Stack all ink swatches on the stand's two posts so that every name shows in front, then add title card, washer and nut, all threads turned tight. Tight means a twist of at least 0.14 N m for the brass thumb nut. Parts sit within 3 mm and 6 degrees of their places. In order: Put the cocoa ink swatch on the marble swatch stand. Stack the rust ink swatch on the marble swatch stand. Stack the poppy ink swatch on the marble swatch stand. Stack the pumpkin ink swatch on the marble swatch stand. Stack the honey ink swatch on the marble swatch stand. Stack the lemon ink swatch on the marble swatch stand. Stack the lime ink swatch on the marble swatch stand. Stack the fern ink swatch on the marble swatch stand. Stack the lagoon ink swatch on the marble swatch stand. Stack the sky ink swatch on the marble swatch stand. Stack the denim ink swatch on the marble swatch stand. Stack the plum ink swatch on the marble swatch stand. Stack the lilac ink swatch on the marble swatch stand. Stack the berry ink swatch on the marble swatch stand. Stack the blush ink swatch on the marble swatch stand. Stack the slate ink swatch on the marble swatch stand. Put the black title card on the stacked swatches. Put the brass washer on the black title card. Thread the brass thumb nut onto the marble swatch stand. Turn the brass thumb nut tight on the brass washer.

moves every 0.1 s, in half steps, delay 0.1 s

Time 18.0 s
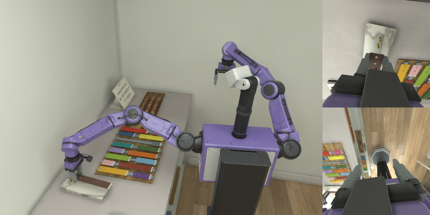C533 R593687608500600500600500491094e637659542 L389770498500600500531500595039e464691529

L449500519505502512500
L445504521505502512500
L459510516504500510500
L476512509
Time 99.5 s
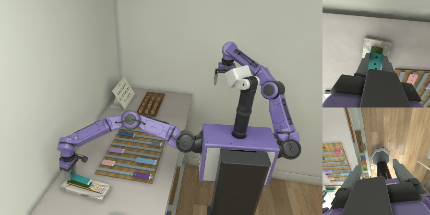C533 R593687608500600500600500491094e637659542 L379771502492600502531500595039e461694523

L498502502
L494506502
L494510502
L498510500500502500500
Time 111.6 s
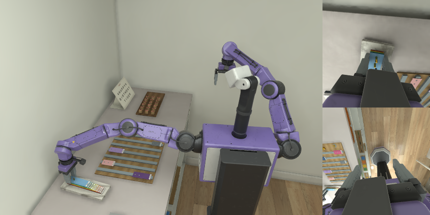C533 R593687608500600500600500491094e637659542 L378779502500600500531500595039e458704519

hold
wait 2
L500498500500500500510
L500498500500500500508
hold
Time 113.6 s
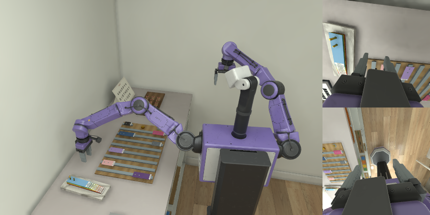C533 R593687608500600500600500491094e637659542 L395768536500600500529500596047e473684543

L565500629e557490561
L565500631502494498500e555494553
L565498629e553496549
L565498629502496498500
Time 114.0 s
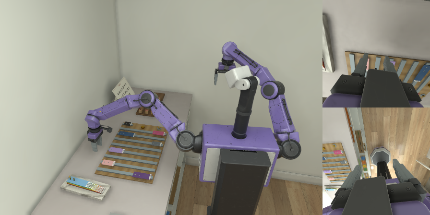C533 R593687608500600500600500491094e637659542 L404769555499600499526501597047e484682554

L563498629500496500500
L563500629500496500500
L563502629500496500500
L565504629500496500500e540522536
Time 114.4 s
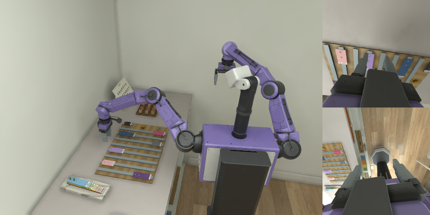C533 R593687607500600500600500491094e637659542 L416768580500600500523500597047e492682562

L563512629502496500500e536532536
L560524623e528540535
L549542600e515546529
L536556570
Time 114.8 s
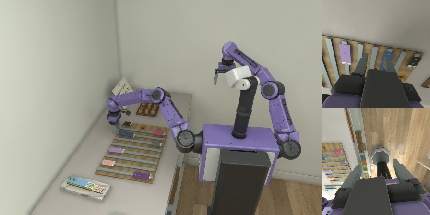C533 R593687608500600500600500491094e637659542 L427770602499600500521500598047e498687568

L520554537
L507540516
L502520504
hold
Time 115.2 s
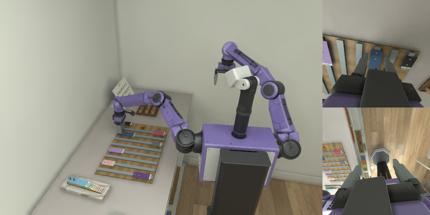C533 R593687608500600500600500491094e637659542 L432779611500600500521500598047e499694571

L500500500500500500500
hold
hold
L500510498
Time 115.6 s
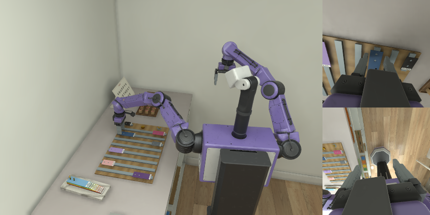C533 R593687608500600500600500491094e637659542 L431780611500600500521500598047e499695571

L500518498500498500500
L500524498
L500522500
L500516500
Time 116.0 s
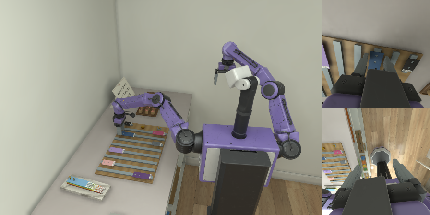C533 R593687608500600500600500491094e637659542 L431782611500600500520500598047e498696571

hold
hold
hold
L500498500500500500487
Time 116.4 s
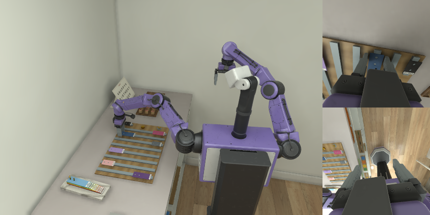C533 R593687608500600500600500491094e637659542 L431784611500600500520500598047e498697571

hold
hold
hold
L500488498500500500494
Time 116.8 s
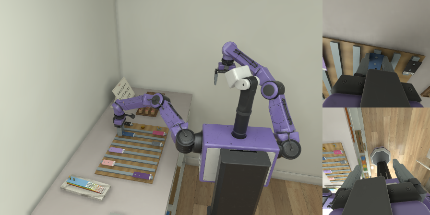C533 R593687608500600500600500491094e637659542 L431784611500600500520500598039e498697571

L500468498
L495440486
L484418465500502500500e507446484
L471418433e503440478
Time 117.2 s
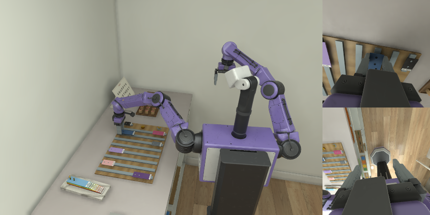C533 R593687608500600500600500491094e637659542 L431778610500600500520500598039e498694571

L457438404500502500500e493446472
L446466385500502502500e483458471
L440486377e474470469
L440496375500504502500e468478468
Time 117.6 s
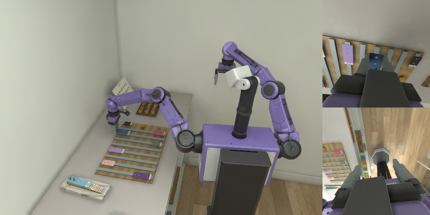C533 R593687607500600500600500491094e637659542 L425768597499600501521499598039e498685566

L440500373500504502500e464482466
L442500373500504504500
L442500373500504504500
L442500373500504504500
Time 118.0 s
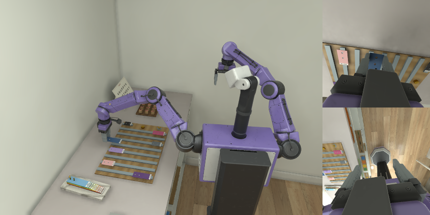C533 R593687608500600500600500491094e637659542 L413768573498600501524499597039e492681560

L440500373500506504500
L440500373e450506454
L440500375500504504500
L440500375500504504500
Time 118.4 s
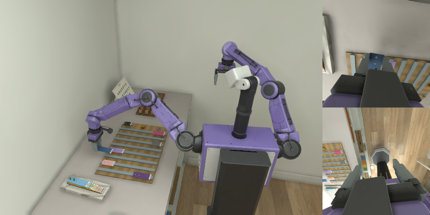C533 R593687608500600500600500491094e637659542 L403768551496600502526499596039e483680552

L440498375500504504500
L440500373500504504500
L440500373500504504500
L442500373498504504500e447536437
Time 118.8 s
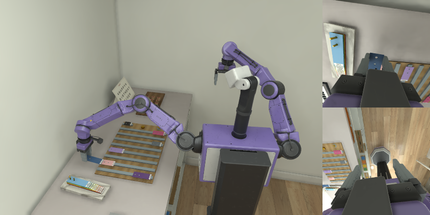C533 R593687608500600500600500491094e637659542 L392768530495600503529499596039e474682542

L440500375498504504500
L444502383
L453506398500502502500
L466512426
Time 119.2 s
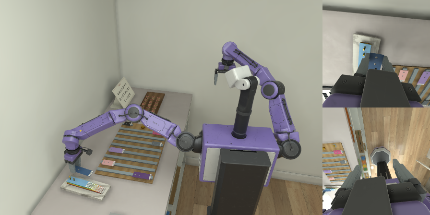C533 R593687608500600500600500491094e637659542 L383768509493600502531500595039e465689530

L482518459
L493518486
hold
hold
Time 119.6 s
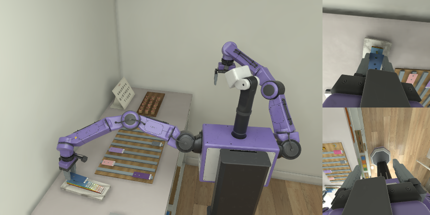C533 R593687607500600500600500491094e637659542 L379771501493600503531500595039e461695523

L500500500
hold
hold
L500502500
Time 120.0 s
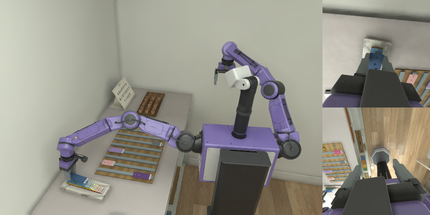C533 R593687607500600500600500491094e637659542 L379771502493600502531500595039e461695523

L496504502
L494508502
L494510502
L498510500
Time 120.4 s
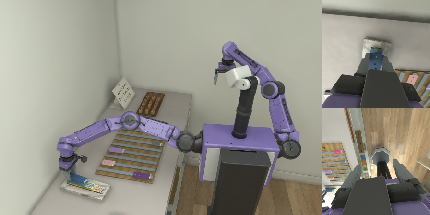C533 R593687608500600500600500491094e637659542 L379772502493600502531500595039e461696523

L500510500
L502510500
L502510500
L500508500
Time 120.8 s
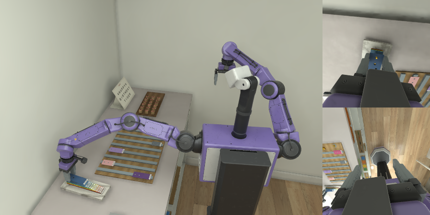C533 R593687608500600500600500491094e637659542 L378774502493600502531500595039e460697522

L498504502
L496502502
L496502502
L498506500498500496500
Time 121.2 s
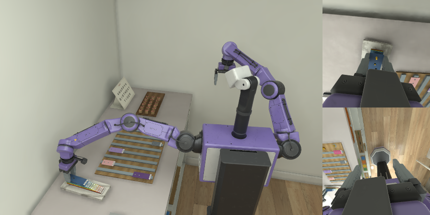C533 R593687607500600500600500491094e637659542 L378775502493600502531500595039e460698522

L500510500498500492500
L500514500497500488500
L502514500497500490500
L502512500498500494500
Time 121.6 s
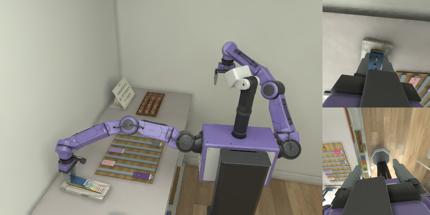C533 R593687608500600500600500491094e637659542 L378776502497600501531500595039e459701520

L500510500
hold
hold
hold
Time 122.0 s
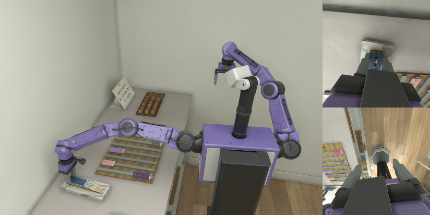C533 R593687608500600500600500491094e637659542 L378778502500600500531500595039e458703519

L500500500500500500510
L500500500500500500508
L502498500
L502484500
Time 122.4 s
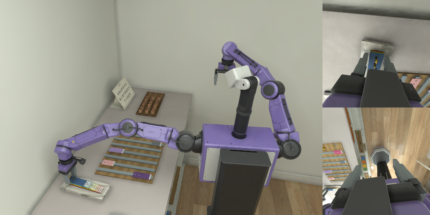C533 R593687608500600500600500491094e637659542 L378778502500600500531500595048e458704519

L502464500
L516450501
L538448504
L573460512500498500500
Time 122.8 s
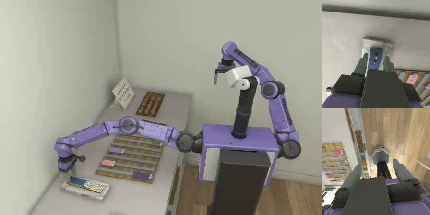C533 R593687608500600500600500491094e637659542 L379774502500600500531500595047e459701520

L603474519
L623486524500496498500e570408587
L633494523500496498500
L635498523500494498500
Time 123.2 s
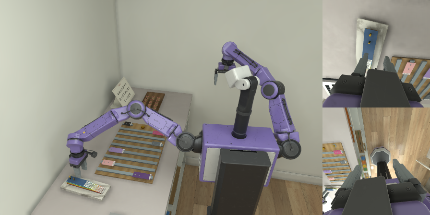C533 R593687608500600500600500491094e637659542 L396768505499600500529500596047e468684532

L633502521
L633500521500494498500e581446554
L633500521500494498500e583452550
L633500523500494498500e584456546
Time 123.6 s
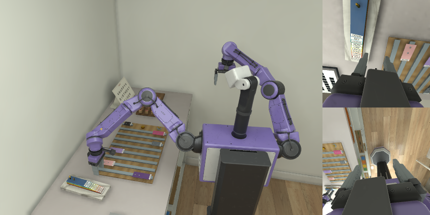C533 R593687607500600500600500491094e637659542 L418768509499600500527500596047e481673543

L633500523500494498500e586460540
L631502523500494498500e588464534
L631504521e591468527
L629514522500496498500e587474522
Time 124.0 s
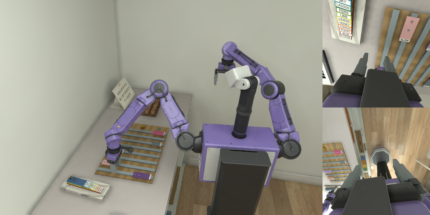C533 R593687608500600500600500491094e637659542 L441769513499600500523500597047e496666550

L627526520500496498500e579478516
L605540517e549488510
L575552512e514496501
L542550506e486502497
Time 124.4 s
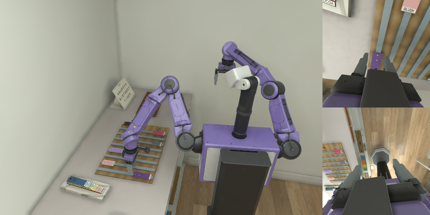C533 R593687608500600500600500491094e637659542 L459772516499600500521500598047e510662554

L518542503e476506495
L506524500
L500512500
hold
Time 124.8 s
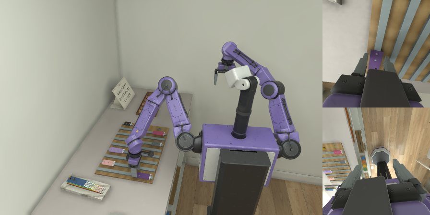C533 R593687608500600500600500491094e637659542 L465780517500600500521500598047e507662553

hold
hold
L500510500500498500500
L500518500
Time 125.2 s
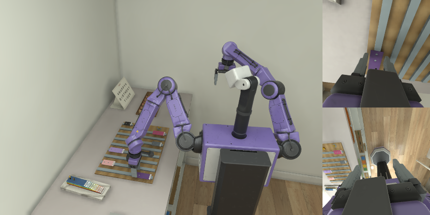C533 R593687608500600500600500491094e637659542 L465780517500600500521500598047e507662553

L500524500
L500520500
L502514500
hold
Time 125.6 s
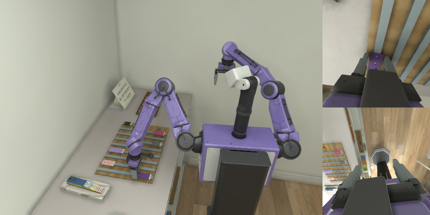C533 R593687608500600500600500491094e637659542 L465783517500600500520500598047e504663552

hold
hold
L500500500500500500487
hold
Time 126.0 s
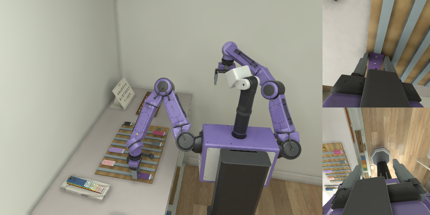C533 R593687608500600500600500491094e637659542 L465784517500600500520500598042e503663552

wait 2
L500496500500500500494
L500478500
L494454498
L472428495
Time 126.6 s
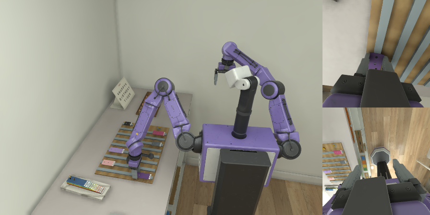C533 R593687608500600500600500491094e637659542 L465783517500600500520500598039e504663552

L445416489500502500500e528494507
L411428482500502502500e488504499
L385452478500504502500e445516491
L367478475502504504500e415524478
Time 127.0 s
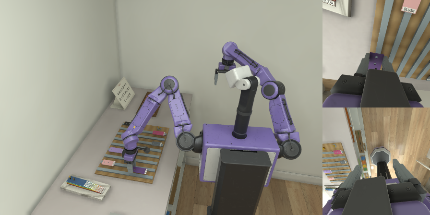C533 R593687608500600500600500491094e637659542 L457771516500600500521500598039e509661553

L359492475502506504500
L359498475502506506500
L361500475500506506500
L361500475500506506500e412546458
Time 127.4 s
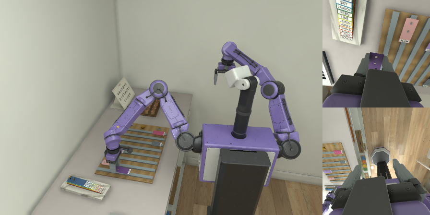C533 R593687608500600500600500491094e637659542 L434768512499600501524499597039e494666549

L359500475500506506500e414552456
L359502475500508506500e417558450
L359502475502506506500e421560442
L359502475502506506500e423570434
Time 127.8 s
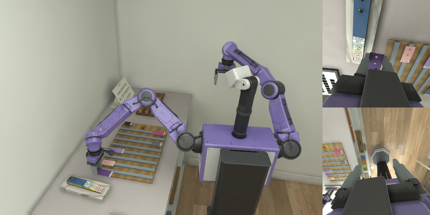C533 R593687608500600500600500491094e637659542 L413768508497600501527500596039e479674541

L361500477502504506500
L377504478500504506500
L399510483
L437516491500502504500
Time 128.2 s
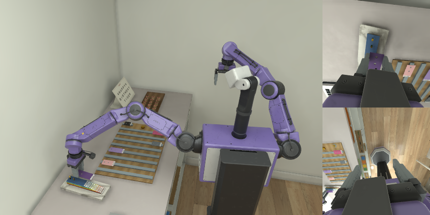C533 R593687608500600500600500491094e637659542 L390768503495600502530499595039e465687529

L470520498
L490516501
hold
hold
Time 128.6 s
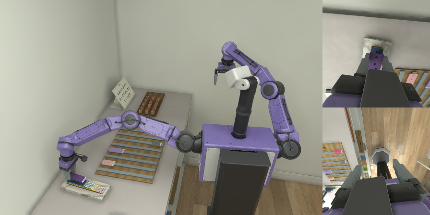C533 R593687607500600500600500491094e637659542 L379771501493600502531500595039e461695523

hold
hold
L500504500
L498506502
L496510502
